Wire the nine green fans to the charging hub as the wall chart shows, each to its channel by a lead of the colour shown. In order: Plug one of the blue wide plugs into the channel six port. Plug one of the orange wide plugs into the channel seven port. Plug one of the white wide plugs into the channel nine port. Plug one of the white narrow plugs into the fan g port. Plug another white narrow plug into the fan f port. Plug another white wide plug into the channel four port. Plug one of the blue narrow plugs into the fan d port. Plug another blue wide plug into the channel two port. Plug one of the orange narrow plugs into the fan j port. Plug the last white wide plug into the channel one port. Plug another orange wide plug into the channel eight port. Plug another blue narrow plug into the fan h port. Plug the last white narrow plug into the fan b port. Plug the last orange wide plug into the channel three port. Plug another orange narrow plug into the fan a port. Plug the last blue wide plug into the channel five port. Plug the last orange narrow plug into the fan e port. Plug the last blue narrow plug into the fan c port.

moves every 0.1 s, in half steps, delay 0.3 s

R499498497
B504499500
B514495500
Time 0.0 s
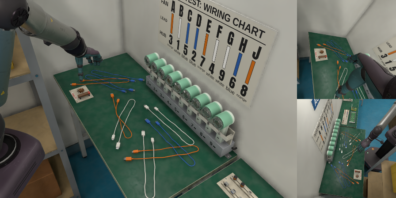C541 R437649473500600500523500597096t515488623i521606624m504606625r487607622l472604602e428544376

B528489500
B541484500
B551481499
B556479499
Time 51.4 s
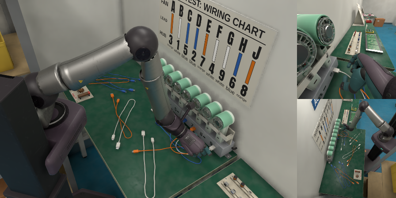C541 R558708420550580532554500416015t517526606i517567607m507544574r490540565l479539559e495585414

R376484607491406505500t500499501i500501500m500500501
R393492620490404504500
R405498632490402503500
R418508639488400502500
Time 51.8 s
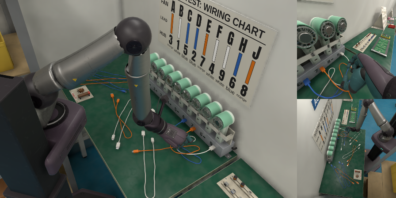C541 R535703431529584546585500447013t517528606i517566608m506544574r490540566l479539559e490576407

R426522645489400500500
R438536647488404497500
R448548645489408495500
R462546625491424496500
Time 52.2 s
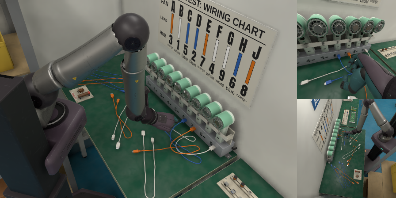C541 R519703453500587549600500499013t517527607i517567608m506544574r490540566l479539559e489573408

R472540595493442497500
R486524557497464497500
R493512527
hold
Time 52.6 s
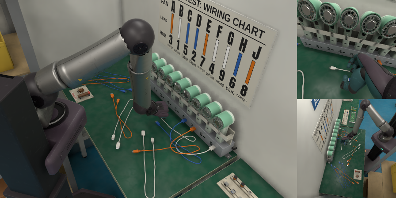C541 R510710475480590538589500546013t517527607i517567608m506544574r490540566l479539559e492580414

hold
hold
R498510514500498500500
R497520529500494500500
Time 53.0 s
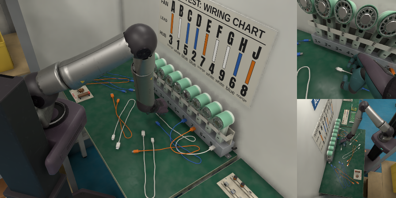C541 R509713480477591535583500556013t517527607i517567608m506544574r490540566l479539559e494584416

R495534539500492500500
R495538539500492500500
R498538527500494500500
R498532514
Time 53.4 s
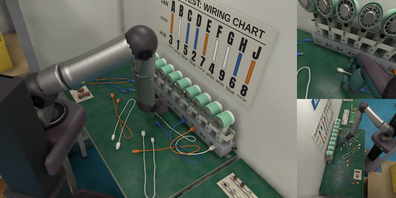C541 R509715482476591535582500557013t517527607i517567608m506544574r490540566l479539559e495586417

R498522504
hold
hold
hold
